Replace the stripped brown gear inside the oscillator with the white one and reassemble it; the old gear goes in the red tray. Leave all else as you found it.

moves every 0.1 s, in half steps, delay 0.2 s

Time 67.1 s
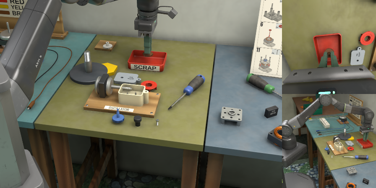C534 R504665558500600500478500402011e447578490

R500498498
hold
R502498498
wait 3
R498508496
R500520496
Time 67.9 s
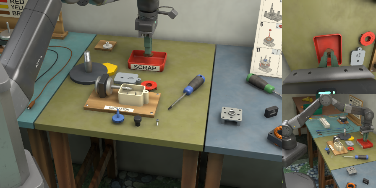C534 R505665557500600500478500402011e447578490

R500528498
R500528498
R498524498
R498518498
R498512498
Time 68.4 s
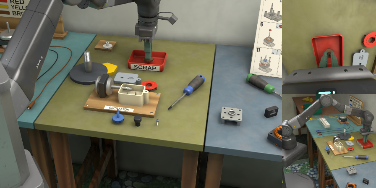C534 R505671557500600500478500402011e448580491

R500506498
hold
hold
hold
R500498498500500500509
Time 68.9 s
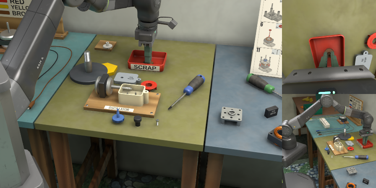C534 R505674557500600500478500402011e448581492

hold
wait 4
R498488498
R498468498
R492452503
R483448510
